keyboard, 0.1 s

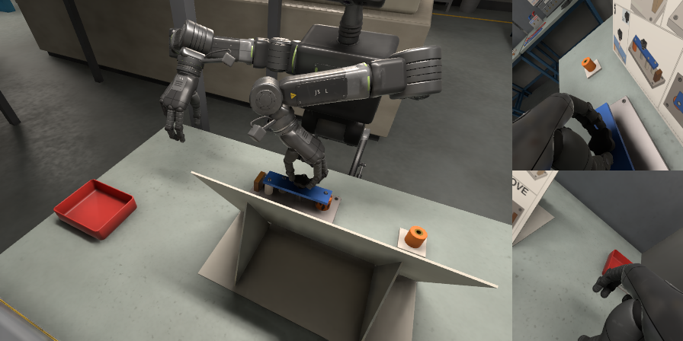R -176 433 628, 0 100 0, -44 0 -90, 62, tips 15 8 124, 24 85 126, 6 85 125, -10 40 66, -21 39 60. L 116 487 495, 1 100 0, -93 1 38, 30, tips 15 -24 124, 24 -68 125, 6 -69 125, -10 -43 56, -22 -42 51. Base. Camera 1426, 1 68 73, 100 -1 0

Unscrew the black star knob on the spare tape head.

L> e6 thumb 0 4 1 index 0 -2 0 middle 0 -2 1
